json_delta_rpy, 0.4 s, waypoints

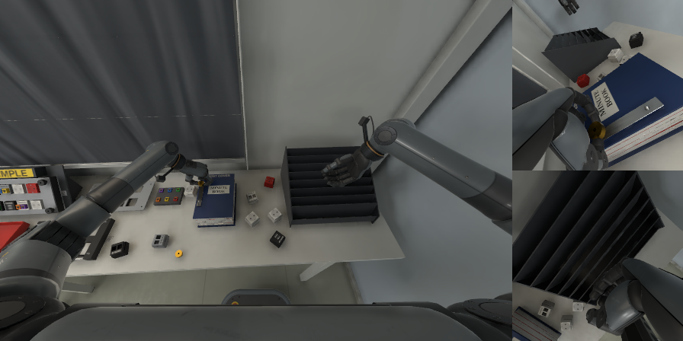R 500 -250 253, -3 87 -50, 2 -50 -87, 13, tips 17 32 123, 25 62 125, 6 61 125, -14 62 121. L 561 237 101, 1 1 -100, -14 99 1, 8, tips 17 -28 107, 25 -62 109, 6 -44 66, -13 -41 58. Base. Head 0 50. Camera 127 0 721, 64 0 -77, 0 -100 0

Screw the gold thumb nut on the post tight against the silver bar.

{"right": {"position": {"x": 0.0, "y": 0.2, "z": 0.2}, "rotation": {"roll": 0.0, "pitch": -0.1, "yaw": 0.0}, "thumb": {"thumb_x": 0.1, "thumb_y": -0.2, "thumb_z": 0.0}, "index": {"index_x": -0.5, "index_y": -0.1, "index_z": -0.1}, "middle": {"middle_x": 0.0, "middle_y": -0.2, "middle_z": -0.1}, "ring": {"ring_x": 0.2, "ring_y": 0.3, "ring_z": 0.3}}, "left": {"position": {"x": -0.1, "y": -1.0, "z": 1.2}, "rotation": {"roll": -0.5, "pitch": 0.1, "yaw": -7.9}, "grip": 0.10, "thumb": {"thumb_x": 0.1, "thumb_y": 1.1, "thumb_z": 0.1}, "index": {"index_x": 0.0, "index_y": -1.1, "index_z": 0.1}, "middle": {"middle_x": 0.0, "middle_y": 0.0, "middle_z": 1.0}, "ring": {"ring_x": 0.0, "ring_y": 1.0, "ring_z": 1.0}}}
